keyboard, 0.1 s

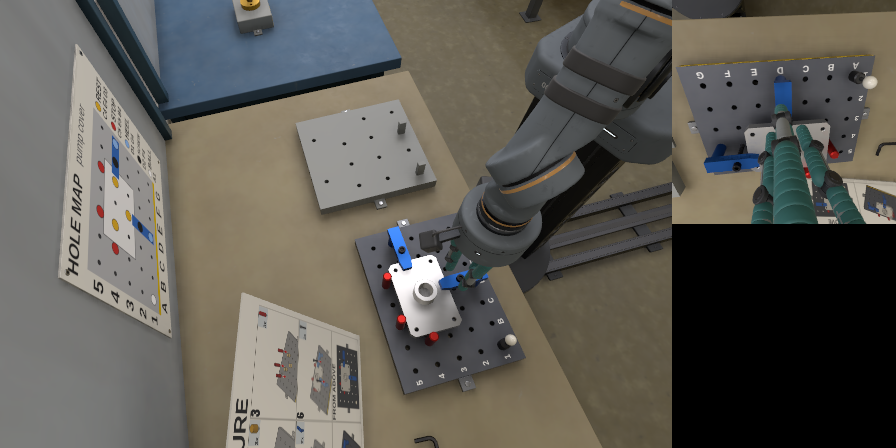R 191 643 249, 0 100 0, 82 0 -58, 30. Base. Camera 1606, -4 88 47, 100 4 0

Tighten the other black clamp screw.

> r17 z40
